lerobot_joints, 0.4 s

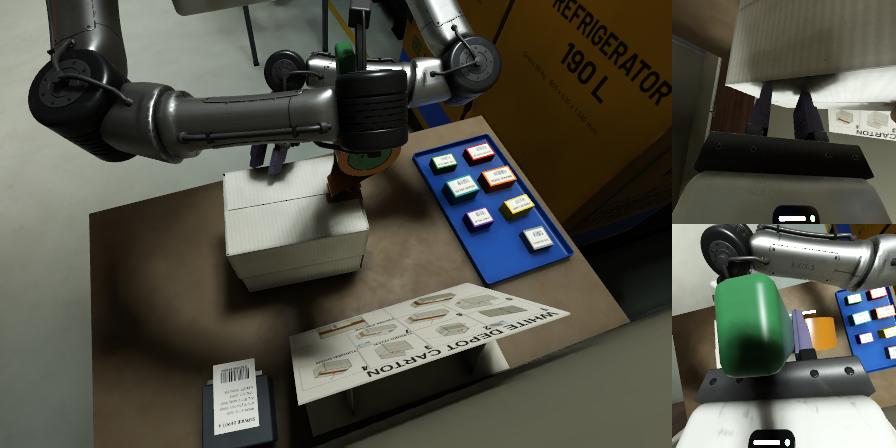R joints 80 7 -76 77 129 -105 84, 433 59 425, -75 15 -64, 12 99 9, 22. L joints 60 18 -96 128 23 -79 66, 346 -68 230, 44 -43 -79, 70 71 0, 30. Torso joints 481. Base. Camera 820 -102 808, -46 18 -87, 33 94 2
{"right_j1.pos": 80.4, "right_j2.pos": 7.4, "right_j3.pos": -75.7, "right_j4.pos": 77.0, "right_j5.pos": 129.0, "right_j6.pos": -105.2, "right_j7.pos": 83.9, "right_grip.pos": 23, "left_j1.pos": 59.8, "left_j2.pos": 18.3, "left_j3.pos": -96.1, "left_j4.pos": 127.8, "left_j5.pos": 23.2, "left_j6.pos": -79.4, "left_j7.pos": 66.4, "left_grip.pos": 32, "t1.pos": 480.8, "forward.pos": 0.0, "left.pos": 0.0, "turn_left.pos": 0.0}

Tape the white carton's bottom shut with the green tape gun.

{"right_j1.pos": 74.4, "right_j2.pos": 23.1, "right_j3.pos": -69.1, "right_j4.pos": 92.1, "right_j5.pos": 129.6, "right_j6.pos": -102.2, "right_j7.pos": 76.4, "right_grip.pos": 0, "left_j1.pos": 58.8, "left_j2.pos": 18.4, "left_j3.pos": -96.7, "left_j4.pos": 126.9, "left_j5.pos": 22.0, "left_j6.pos": -78.4, "left_j7.pos": 66.2, "left_grip.pos": 32, "t1.pos": 480.7, "forward.pos": 0.0, "left.pos": -0.1, "turn_left.pos": 0.0}
